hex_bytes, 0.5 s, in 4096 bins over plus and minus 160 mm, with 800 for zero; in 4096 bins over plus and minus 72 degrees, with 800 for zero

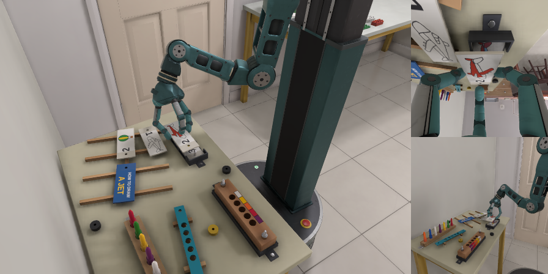R -86 611 720, 30 79 -53, 95 -30 8, 46, tips 0 -38 152, 34 20 152, -15 9 147. Base. Camera 678, -1 66 75, 100 1 0

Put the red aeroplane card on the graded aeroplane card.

81E8898537EF7F9807C9C800800800800800800800800800800800800
